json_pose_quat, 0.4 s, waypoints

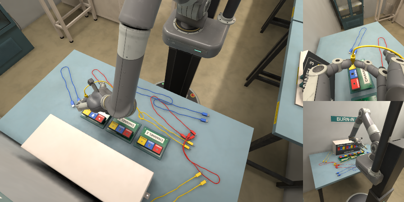R 556 -288 177, -10 -81 -57, -94 27 -22, 5, tips 0 -17 159, 30 95 177, 0 11 161, -30 94 177. Base. Camera 778 136 839, -44 -20 -87, -43 90 1
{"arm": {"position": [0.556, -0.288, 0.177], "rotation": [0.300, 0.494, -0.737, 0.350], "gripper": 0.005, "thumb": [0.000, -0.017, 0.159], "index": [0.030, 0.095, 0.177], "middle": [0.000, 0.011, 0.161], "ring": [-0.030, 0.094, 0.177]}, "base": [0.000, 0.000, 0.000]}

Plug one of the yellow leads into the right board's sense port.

{"arm": {"position": [0.541, -0.302, 0.192], "rotation": [0.165, 0.292, -0.862, 0.379], "gripper": 0.000, "thumb": [0.000, -0.004, 0.151], "middle": [0.000, -0.008, 0.149], "ring": [-0.030, 0.095, 0.176]}}
